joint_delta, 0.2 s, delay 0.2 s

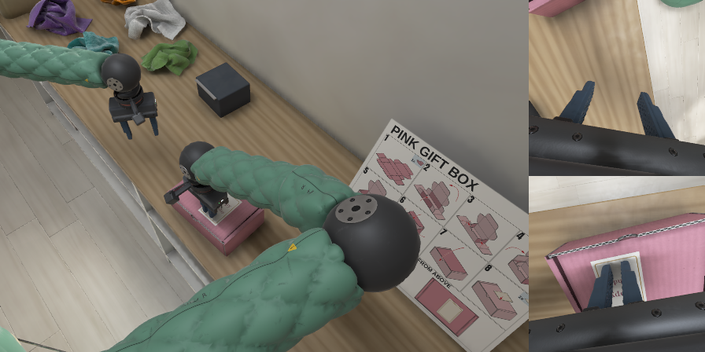R joints 106 27 -127 115 -89 57 -92, 654 -42 94, 0 0 -100, 8 100 0, 13. L joints 76 54 -82 116 -99 90 -68, 694 236 163, 0 0 -100, -77 64 0, 60. Torso joints 800. Base. Camera 310 -502 1037, 45 36 -82, 63 -78 0

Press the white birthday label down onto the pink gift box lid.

R506510505508501498498540 L500499500500499500501500 B500500500
